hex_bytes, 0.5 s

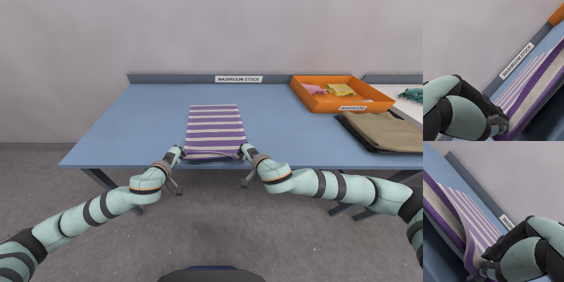R 116 446 347, -13 88 46, -23 -47 85, 0, tips 12 33 105, 18 43 106, 2 42 105. L -113 439 337, 15 81 56, -20 58 -79, 0, tips 13 -36 105, 19 -41 105, 3 -40 106. Base. Head 0 34. Camera 1295, 0 72 69, 100 0 0

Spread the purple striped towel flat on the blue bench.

8316F784486C7EF80CFFF800800800800800800800800800845962821800800800FFF800800800800800800800800800800800800800800
